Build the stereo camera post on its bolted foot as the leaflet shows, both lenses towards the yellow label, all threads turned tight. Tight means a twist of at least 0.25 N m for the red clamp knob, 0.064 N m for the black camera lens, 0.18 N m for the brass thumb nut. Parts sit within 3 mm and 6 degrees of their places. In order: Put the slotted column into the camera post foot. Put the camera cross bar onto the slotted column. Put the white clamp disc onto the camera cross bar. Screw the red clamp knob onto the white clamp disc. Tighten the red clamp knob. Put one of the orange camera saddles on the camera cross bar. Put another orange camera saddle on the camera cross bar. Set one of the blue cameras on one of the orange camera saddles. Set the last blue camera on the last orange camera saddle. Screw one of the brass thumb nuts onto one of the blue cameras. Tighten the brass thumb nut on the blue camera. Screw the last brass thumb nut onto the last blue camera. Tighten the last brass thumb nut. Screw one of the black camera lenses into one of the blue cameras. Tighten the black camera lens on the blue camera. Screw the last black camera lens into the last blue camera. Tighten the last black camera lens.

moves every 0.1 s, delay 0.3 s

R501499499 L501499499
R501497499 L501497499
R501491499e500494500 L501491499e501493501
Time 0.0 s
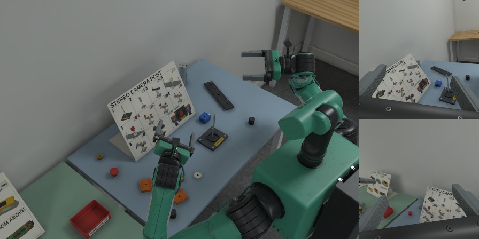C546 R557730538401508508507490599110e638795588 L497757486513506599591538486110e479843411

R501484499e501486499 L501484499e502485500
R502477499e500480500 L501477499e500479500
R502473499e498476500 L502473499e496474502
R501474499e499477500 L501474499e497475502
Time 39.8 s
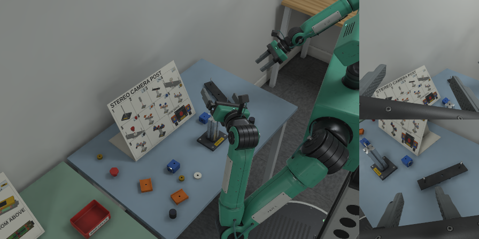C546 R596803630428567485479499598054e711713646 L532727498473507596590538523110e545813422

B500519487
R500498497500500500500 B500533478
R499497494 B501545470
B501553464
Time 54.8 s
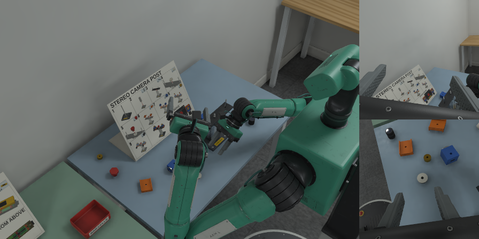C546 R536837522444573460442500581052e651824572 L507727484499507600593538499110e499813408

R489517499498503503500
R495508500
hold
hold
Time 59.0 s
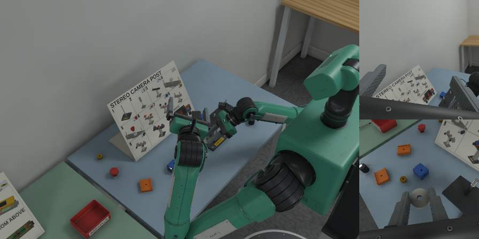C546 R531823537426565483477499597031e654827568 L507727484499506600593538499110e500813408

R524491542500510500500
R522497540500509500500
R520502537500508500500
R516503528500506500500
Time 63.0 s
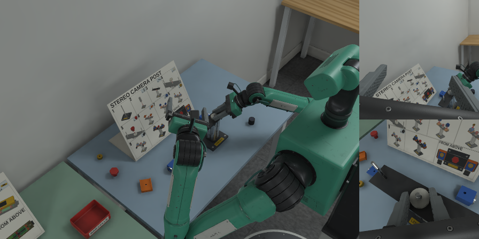C546 R539826569423564501501499600048e669822572 L504728485499510599594535497085e499812407

R510491499 L467532511486497490500e498497495
R518485500 L468535512486496490500
R525480502 L469536512486496490500
R528478507500501500500 L471538511485495491500
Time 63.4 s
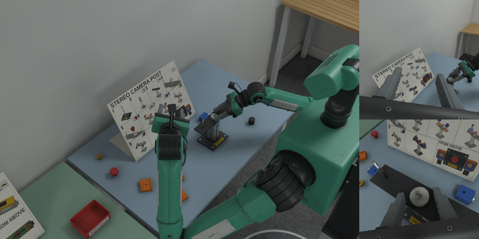C546 R541824569423564501501499600048e670821573 L489740490499530596598521495058e497810403

R528479512 L472538511486495491500
R529481517500500499500 L472538511486494491500e496496503
R532484521500500499500 L473540511485494492500e495496506
R535486525500501499500 L474541510485494492500e495495507
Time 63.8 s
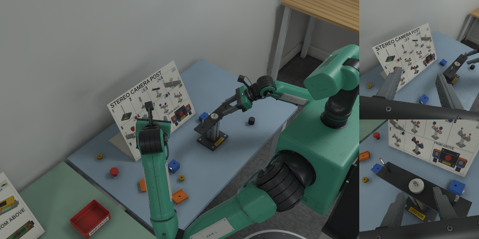C546 R553815572423564502502499600048e681815577 L475757496499550587600505498058e496807401

R539488527e543467505 L475540509486493492500e495495508
R541489529500501499500 L476540509486492493500e495496510
R542490529 L476540509486492494500e495496513
R543491530e546454495 L475541510486492494500e495495515
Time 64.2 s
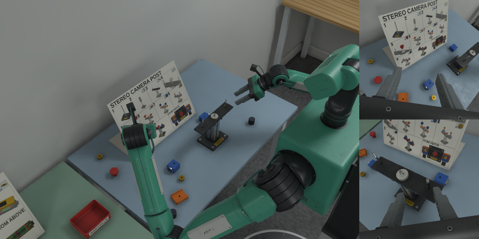C546 R568809583424565503503499600048e698801581 L463776501500568574599492508058e494806404

R543492530500501499500e538471485 L477542509486491494500e495495517
R543493530e530490478 L477542508485491494500e496496519
R542495529500501499500 L477542509486491495500
R541497529 L478543509486490496500
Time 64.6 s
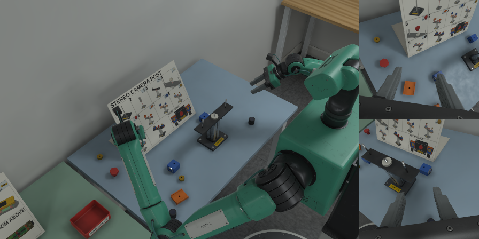C546 R587805596425566503504500600048e718784577 L452795505499582557596485523058e492804410

R539498528501501499500 L478543508485490497500
R531499521 L479542508485490497500
R520500513500501499500 L480542508486490497500e499494531
R510500506 L480543508487489498500e501495534
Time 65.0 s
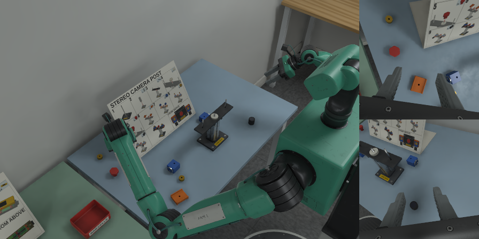C546 R604803609426567504505499600048e727787566 L442815510500593537591485540058e490801419

L481543508486489499500e501492536
L483541507486490499500e501489538
L484538506488491500500e502487539
L488528505491493501500
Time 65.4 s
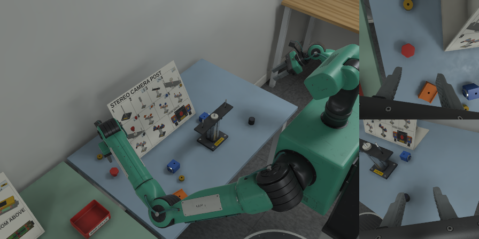C546 R610803613426567505506500600048e728789563 L433834514500599516582491556058e490798433

L493518503494495501500
L497508501
hold
hold
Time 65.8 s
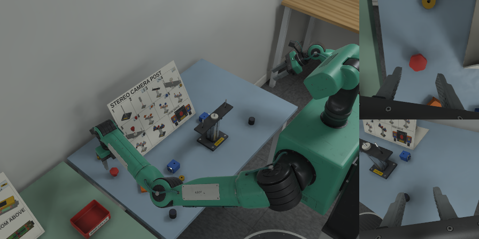C546 R610804613426567505506500600048e728789563 L428848516500600500576500565058e491793447

L500499498500500500500
hold
hold
R499499498
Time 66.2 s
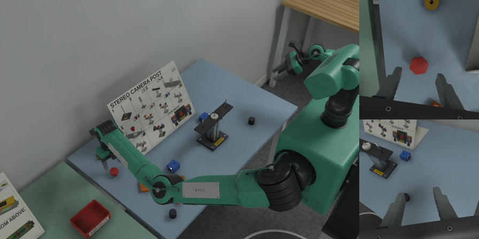C546 R610803613426567505506500600048e728789563 L427848516500600500575500566058e491793447

hold
hold
hold
hold
L501500499e494491497
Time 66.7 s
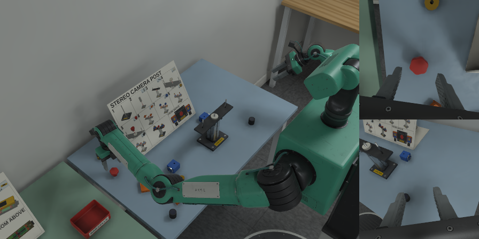C546 R610804613426567505506500600048e728789563 L427848516500600500575500566058e491793447

Le489485494
Le489484495
Le490484496
Le491483497
Le492483498
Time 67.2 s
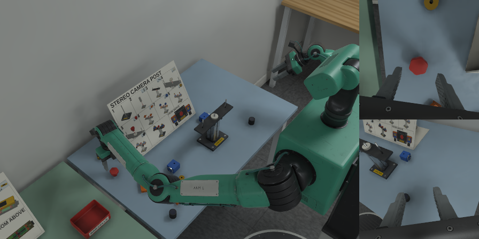C546 R610804613426567505506500600048e728789563 L427848516499600500575501566058e487789445

Le492482500
L500499498e493483500
Le494483502
L501499498e494483503
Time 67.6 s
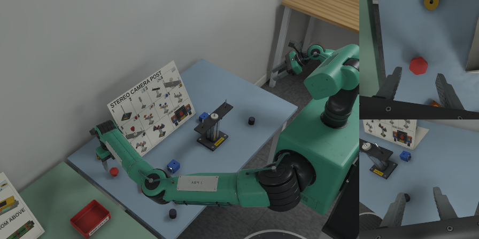C546 R610804613426567505506500600048e728789563 L427848516499600500575501566058e483781442

L500499498e495483504
Le498490504
hold
hold
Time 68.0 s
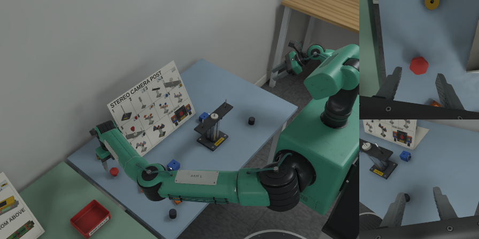C546 R610804613426567505506500600048e728789563 L427848516499600500575500566058e480774442

L501500498
L501504498
L501509499
L501516499
L501520499
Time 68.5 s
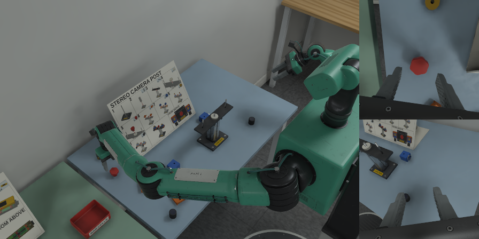C546 R610804613426567505506500600048e728789563 L427849516499600500575500566058e480773442

L501519498
L501515498
L501510499
L500505499
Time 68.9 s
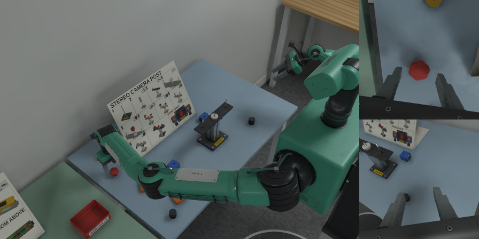C546 R610804613426567505506500600048e728789563 L427856516500600500575500566058e482777444

hold
L501500499
L501500498500500500460
L501499498500500500460
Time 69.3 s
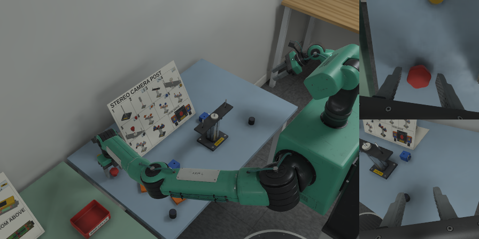C546 R610804613426567505506500600048e728789563 L427860516499600500575500566058e483778446

L500499498500500500460
L500499499500500500490
L501499499500500500490
L501499499500500500490
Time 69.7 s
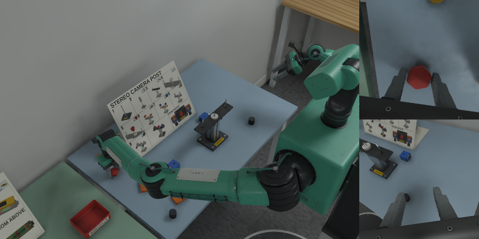C546 R610804613426567505506500600048e728789563 L427861516499600500575500566038e483779446

hold
hold
hold
hold
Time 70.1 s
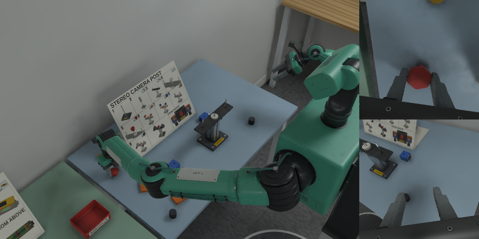C546 R610804613426567505506500600048e728789563 L427861516499600500575500566038e484779446

hold
hold
L501498497
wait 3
L501495499
L502489499
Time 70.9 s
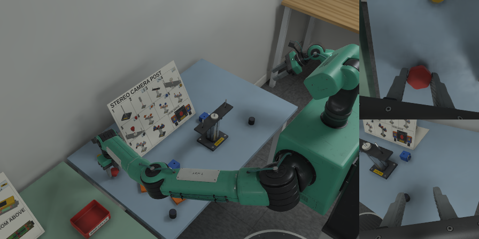C546 R610803613426567505506500600048e728789563 L427860516499600500575500566038e483778446

L503480500500497500500
L506471501500494500500
L512462504500490500500
L518458507500486500500
L523457510501484500500
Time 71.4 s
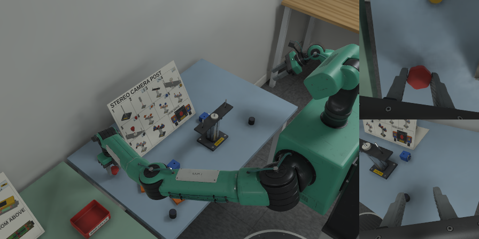C546 R609804613426567505506500600048e728789563 L428854516499600500573501568038e481775442

L528459512500484499500
L531462514500484499500
L534466516500484499500
L537469517500484500500
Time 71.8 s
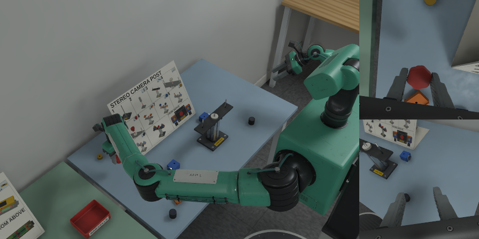C546 R610804613426567505506500600048e728789563 L437836520499600501557500582038e478767436

L539471518500484500500
L541474519500484499500
L542478519500484499500
L542481519500484500500
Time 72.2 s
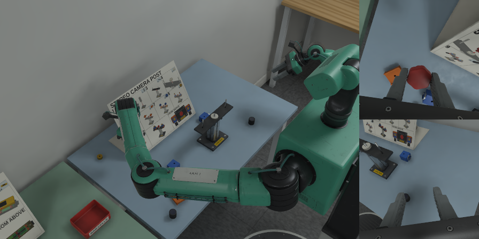C546 R609804613426567505506500600048e728789563 L452822528499600501535500594038e477763438

L543482520500484500500
L545485520500483499500
L545487520500484499500
L545490520500484500500
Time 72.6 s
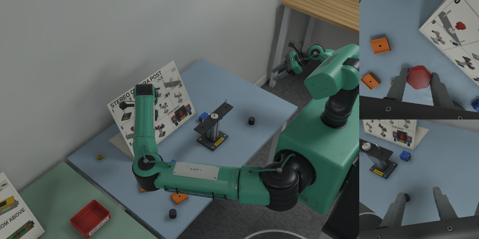C546 R610804613426567505506500600048e728789563 L471813537499600501511500599038e479761445

L545492521500484500500
L545494521500484500500
L546496521501484500500
L546499520501484500500
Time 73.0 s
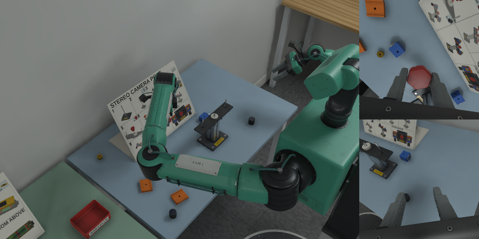C546 R610804613426567505506500600048e728789563 L491808547500600500486500599038e483761456

L545501520500484500500
L543503520500485499500
L543505519500485499500
L541508518501485500500
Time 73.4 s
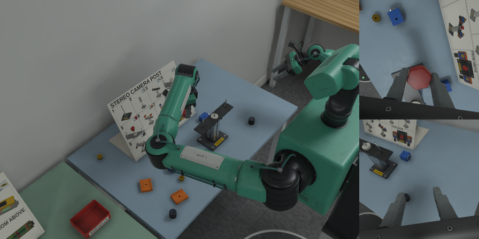C546 R610804613426567505506500600048e728789563 L511807557500600501462499593038e489762468

L540509517501486500500
L535510516500487500500
L531510514500489500500
L522507509501492500500
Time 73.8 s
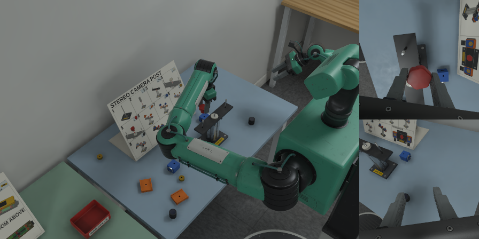C546 R610804613426567505506500600048e728789563 L530810566500600501442500581038e499765480

L512504504501495500500
L505501501
hold
hold
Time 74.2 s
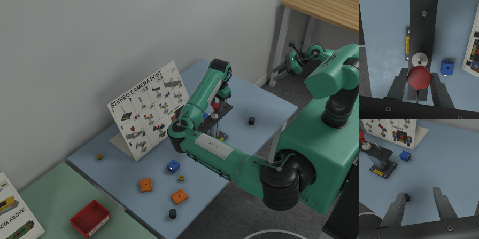C546 R610804613426567505506500600048e728789563 L542814572500600501430500572038e505768486

L500499498
hold
L498500496
L495501494
L493502493
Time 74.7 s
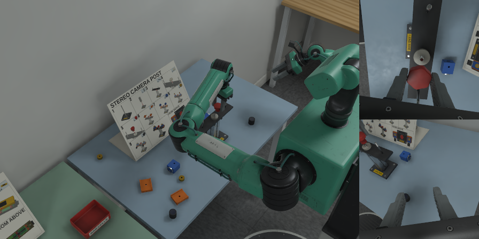C546 R610804613426567505506500600048e728789563 L543815572500600501430500571038e506768486

L493503493
L495504495
L497504496
L499505498
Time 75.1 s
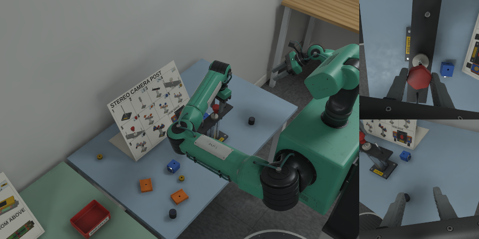C546 R610804613426567505506500600048e728789563 L540816570500600501430500571038e503768484

L500505498
L501505498
L500504499
L500503499
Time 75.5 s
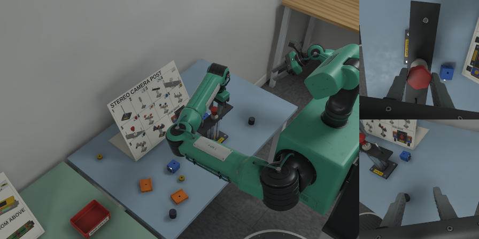C546 R610804613426567505506500600048e728789563 L539819569500600501430500571038e503770483

L500501499
L500501499
hold
hold
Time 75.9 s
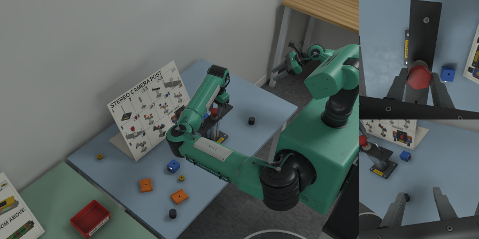C546 R610803613426567505506500600048e728789563 L539820569500600501430500571038e503771483

L500501499500522500500
L500501498500544500500
L500501498500552500500
L500501498500553500500
L500501498500554500500
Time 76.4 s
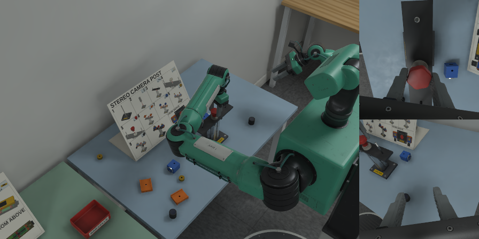C546 R610804613426567505506500600048e728789563 L539820569500600501456500590038e503769483

L500501498500554500500
L500501498500553500500
L500501498500553500500
L499501498500553500500
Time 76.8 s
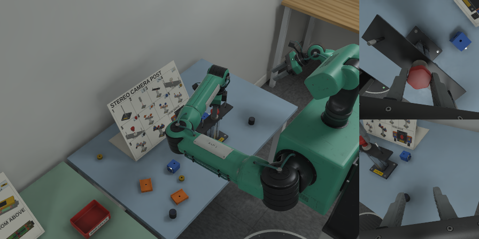C546 R610804613426567505506500600048e728789563 L539820569500600500535500594038e502765483

L499501498500553500500
L499501498500553500500
L499501499500553500500
L499501499500553500500
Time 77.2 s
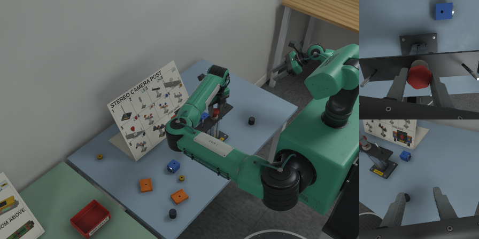C546 R610804613426567505506500600048e728789563 L539820569500600500592500540038e501762483

L499501499500554500500
L499501499500553500500
L499501499500553500500
L499501499500553500500
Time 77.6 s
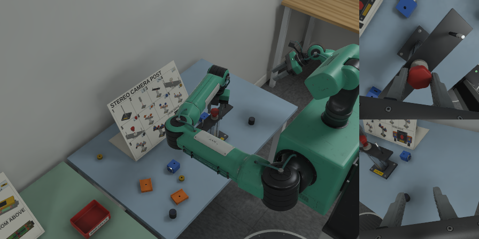C546 R610803613426567505506500600048e728789563 L539820569500600501592500461038e501760484

L500501499500554500500
L500501499500554500500
L500501499499553500500
L500500499499553500500
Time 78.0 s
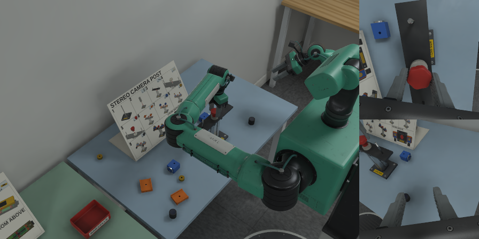C546 R610804613426567505506500600048e728789563 L539820569500600501536501407038e501758484

L500500499499553500500
L500500499499553500500
L500500499499553500500
L500500499500553500500
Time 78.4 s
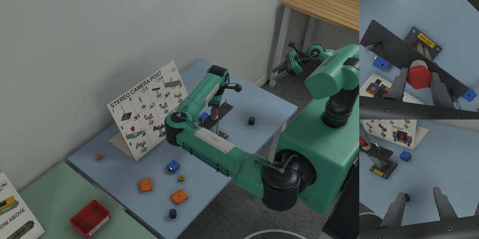C546 R610803613426567505506500600048e728789563 L539820569500600501457501410038e501756484

L500500499500553500500
L500500498500553500500
L500500498500549500500
L500500498500530500500
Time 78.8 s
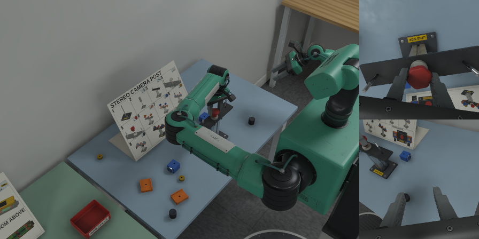C546 R610804613426567505506500600048e728789563 L539820569500600501405501469038e501755484

L500500498500510500500
hold
hold
L500500498500500500512
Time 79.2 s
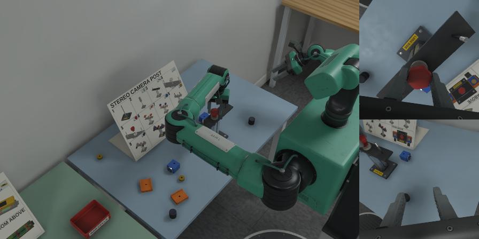C546 R610804613426567505506500600048e728789563 L539820569500600501401500516038e501754485

hold
hold
L500499499
L500499499500488500500
L501499499500467500500
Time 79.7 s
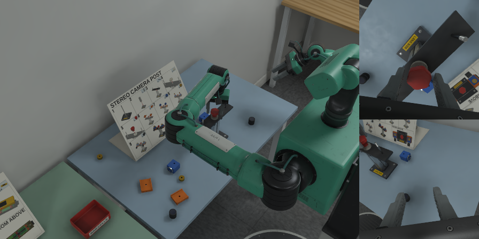C546 R610804613426567505506500600048e728789563 L539820569500600500401500516050e501755484

L501499499500453501500
L500499498500449501500
L500499498501448500500
L500499498501448500500
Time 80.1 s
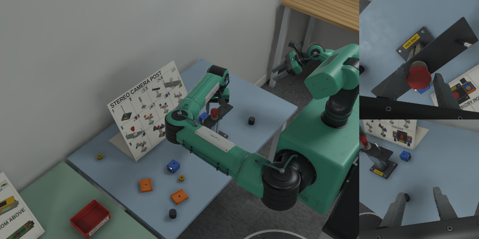C546 R610804613426567505506500600048e728789563 L539821569500600500402500482050e501755485

L500499499500448500500e502507501
L500498499500447500500
L500499499500449500500
L500499498500448500500
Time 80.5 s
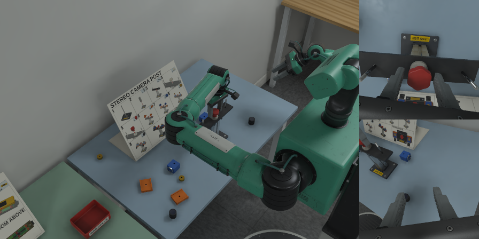C546 R610804613426567505506500600048e728789563 L539821569500600501443500417050e501757484

L500499498500448500500
L500499498501448501500
L500499499501448501500
L501499499500448500500
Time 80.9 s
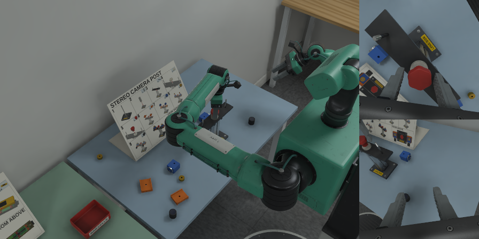C546 R610804613426567505506500600048e728789563 L539820569500600500520500402050e501758484

L501499498500448500500
L500499498500447500500
L500499498500448500500
L500499499500448500500e502507500
